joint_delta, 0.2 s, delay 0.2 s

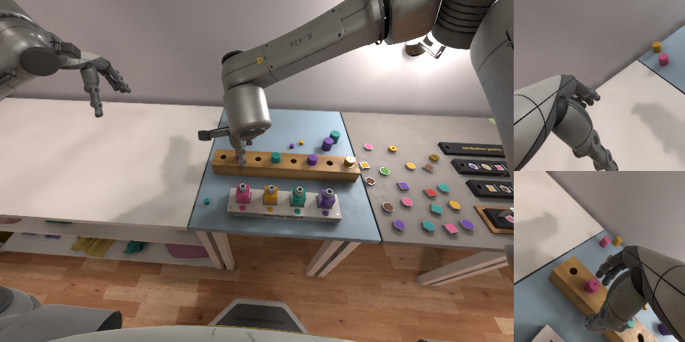R joints 112 29 -100 104 -112 60 -84, 542 88 119, 0 0 -100, 97 23 0, 63, tips 12 12 134, 25 95 135, 7 88 135, -11 43 71. L joints 35 78 -14 118 68 -82 41, 609 440 234, 0 0 -100, -100 0 0, 104, tips 9 10 133, 25 -112 135, 6 -113 135, -11 -113 131. Torso joints 624. Base. Camera 132 8 538, 64 5 -77, 7 -100 0

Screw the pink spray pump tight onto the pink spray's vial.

R467496492423500439402488t500506500i500492500m500496500r500500500 L499501501501501500500500 B500500500
